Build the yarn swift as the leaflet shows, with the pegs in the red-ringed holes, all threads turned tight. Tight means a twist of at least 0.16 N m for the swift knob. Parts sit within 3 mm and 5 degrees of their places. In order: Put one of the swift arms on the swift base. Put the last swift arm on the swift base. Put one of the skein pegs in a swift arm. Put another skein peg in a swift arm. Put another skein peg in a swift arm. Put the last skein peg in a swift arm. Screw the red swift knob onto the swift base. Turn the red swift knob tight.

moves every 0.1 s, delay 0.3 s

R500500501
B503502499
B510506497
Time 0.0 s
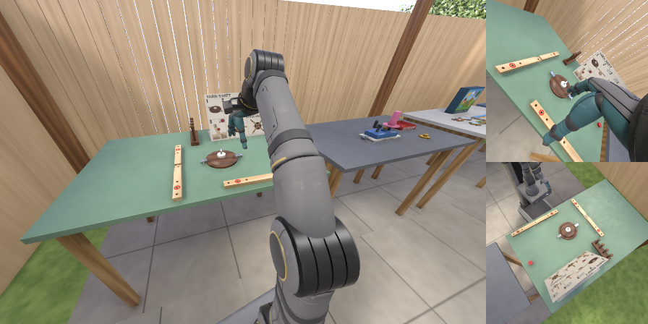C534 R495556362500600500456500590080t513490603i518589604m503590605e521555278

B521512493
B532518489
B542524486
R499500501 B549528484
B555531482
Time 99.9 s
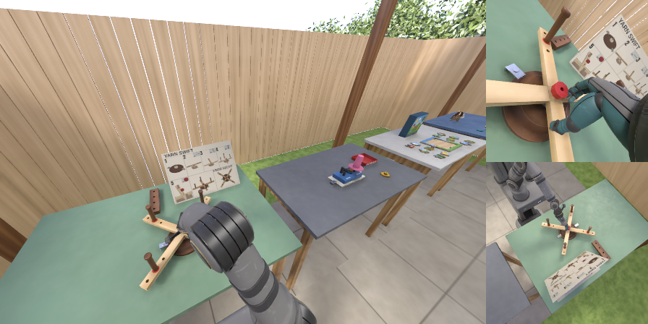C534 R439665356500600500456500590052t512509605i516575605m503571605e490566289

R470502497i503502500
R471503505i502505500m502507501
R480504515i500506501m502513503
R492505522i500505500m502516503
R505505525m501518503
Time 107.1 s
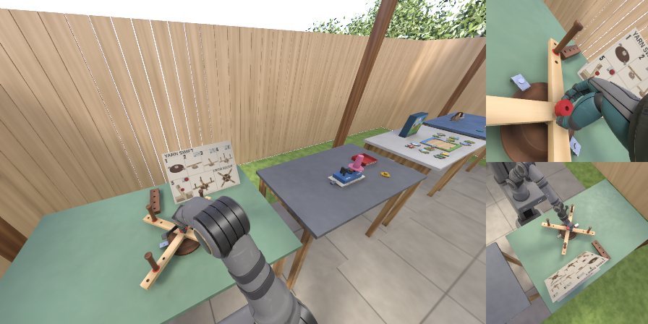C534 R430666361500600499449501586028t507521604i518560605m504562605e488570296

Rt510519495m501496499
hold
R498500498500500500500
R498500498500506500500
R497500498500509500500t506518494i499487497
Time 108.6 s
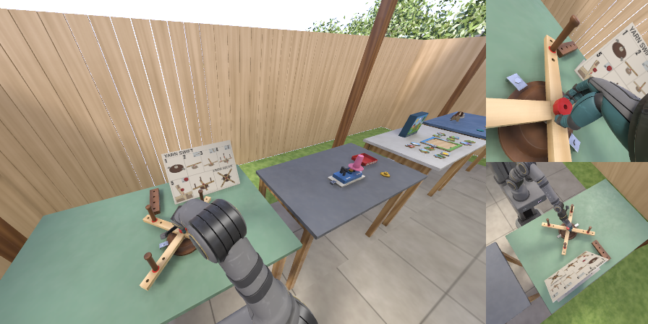C534 R431667361501600499449501586026t511521604i517561605m503560605e487570295

Rt512518495m500495498
hold
hold
R499500499499505500500
R499500499500509501500
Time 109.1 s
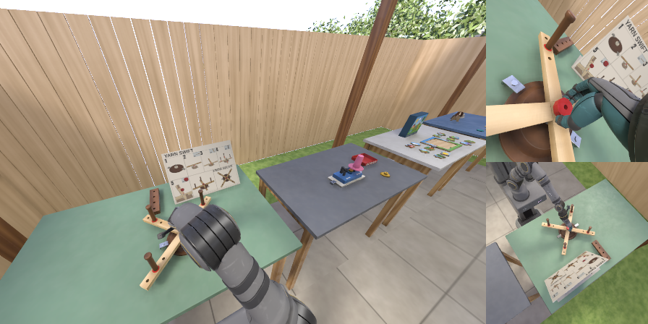C534 R431667361501600499457501590026t510521604i518561605m503560605e485571293

R498500499500510501500
hold
R499500499500504500500
hold
hold
R499500500
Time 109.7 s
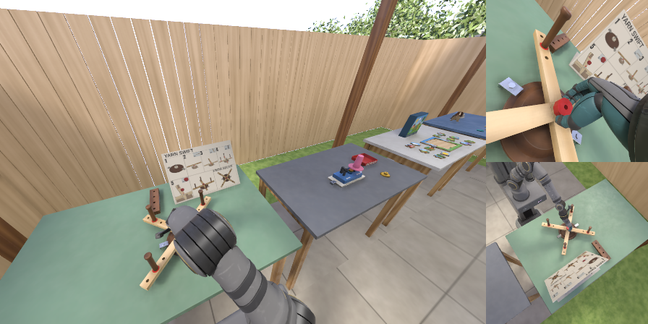C534 R430667361500600499463501593027t509521604i518561605m503560605e483572291

Rt510514496i499490498m500496499
R499499500t504505500i500497500m500499500
Rt500499500i500501500m500501500
R499498499t500499500i500501500m500501500
Rt501499500i500502500m500502500
R500498500t501498500i500502500m500502500
Rt501493500i499506500m500506500
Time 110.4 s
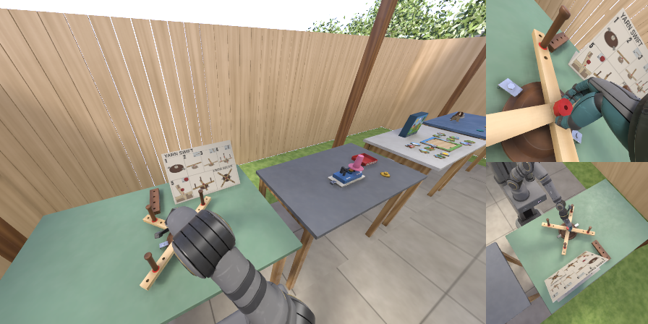C534 R430666361500600499465501594030t508520604i518562605m503562605e483572290

Rt502490500i499508500m501509500
Rt503492500i500505500m501506500
Ri500501500m501501500
hold
R501499500t501500500
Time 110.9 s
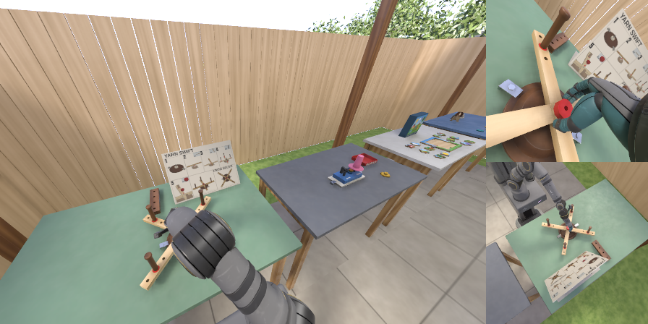C534 R430666361500600499465501594045t510512604i518569605m503570605e483572290

R501495500
R501491500
R501488501
R501485501
R501478499
R501468497
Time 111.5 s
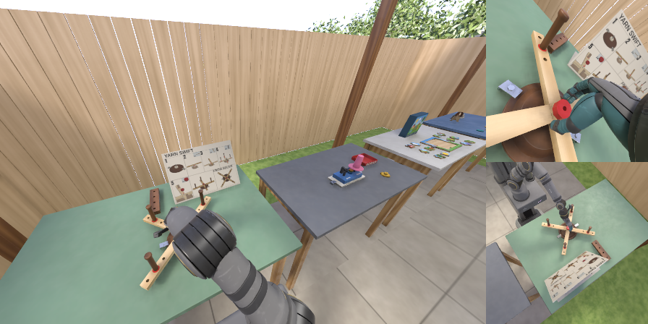C534 R430665361500600499465501594047t512510604i518569605m504569605e483571290

R503453494
R504441491
R506433489
R506432488
R505440489
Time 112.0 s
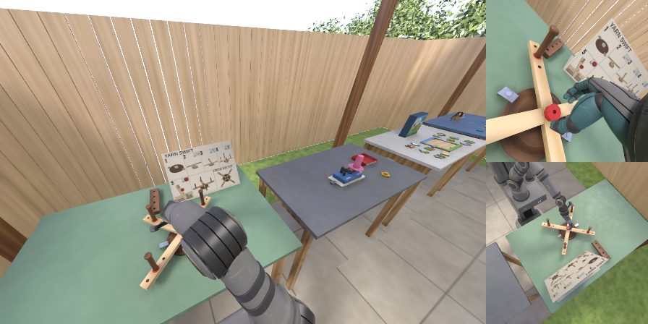C534 R431654360500600499465501594047t513510604i518569605m504569605e488567288

R504452491
R503469494
hold
hold
hold
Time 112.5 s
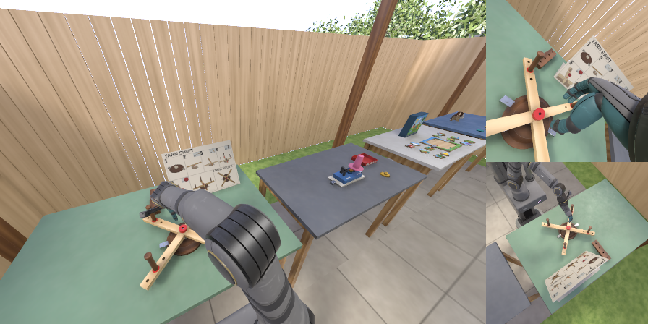C534 R432631356500600499465501594047t513510604i518569605m504569605e499560283

hold
hold
hold
hold
hold
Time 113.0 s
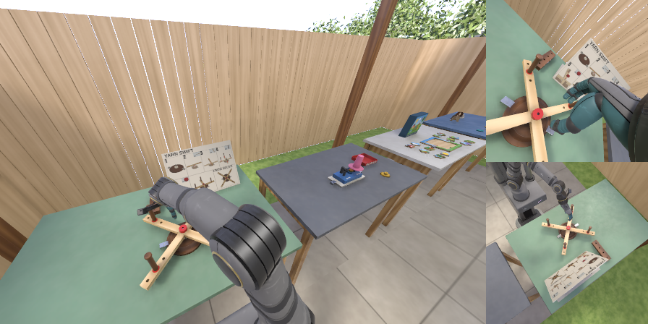C534 R433628355500600499465501594047t513510604i518569605m504569605e501559282

hold
hold
hold
hold
hold
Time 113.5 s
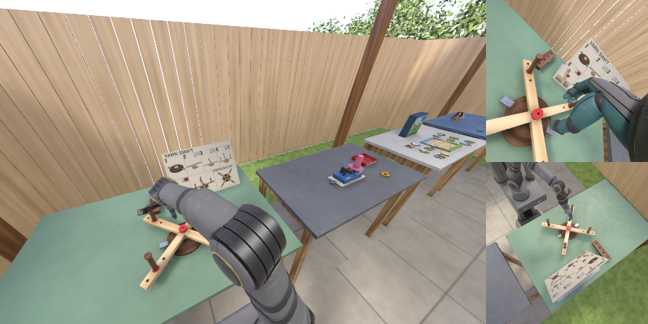C534 R433628355500600499465501594047t513510604i518569605m504569605e501559282

done
